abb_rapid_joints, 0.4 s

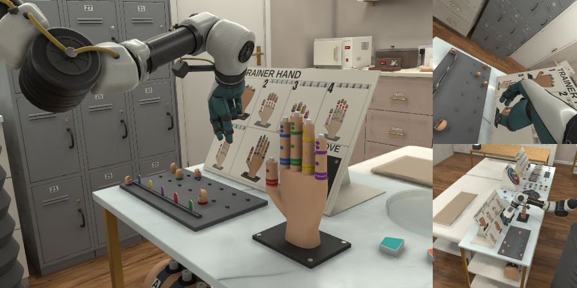R joints 20 30 85 56 -78 -59, 509 -359 134, 11 -8 -99, 59 81 0, 23, tips 15 28 125, 24 66 126, 6 65 125, -10 40 66, -22 39 59. Torso joints 453. Base. Camera -189 -884 331, 76 60 -24, 61 -79 -5
MoveAbsJ [19.6,30.2,84.5,55.9,-78.1,-58.5], vmax, fine, tool0;
g_MoveTo 22.8;
Set_thumb [14.8,27.7,124.9];
Set_index [23.7,65.6,125.6];
Set_middle [6.3,65.4,125.3];
Set_ring [-9.8,40.0,65.9];
Set_little [-21.6,39.5,59.2];
Set_torso [452.9];
Set_base [0.0,0.0,0.0];

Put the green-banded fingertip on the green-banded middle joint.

MoveAbsJ [23.5,20.6,78.0,55.2,-88.8,-85.4], vmax, fine, tool0;
Set_thumb [14.8,27.8,124.9];
Set_index [24.3,65.9,125.6];
Set_middle [6.3,65.4,125.4];
Set_ring [-9.9,40.6,65.0];
Set_little [-21.2,39.3,59.3];
Set_base [0.0,0.2,0.0];
